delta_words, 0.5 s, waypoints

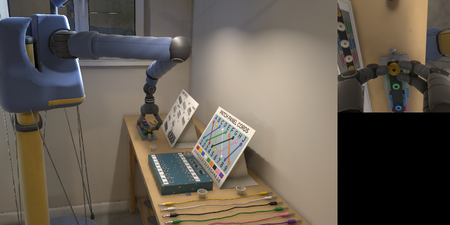R -105 646 1877, 0 100 -1, -100 0 -7, 18, tips 0 -22 158, 15 19 159, -15 19 159. Base. Camera 1566, 1 27 96, 100 -2 0

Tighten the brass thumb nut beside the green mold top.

R left 4 down 2 away 2 cw 54 close 16t500503499i500497499m500499499 B500500500
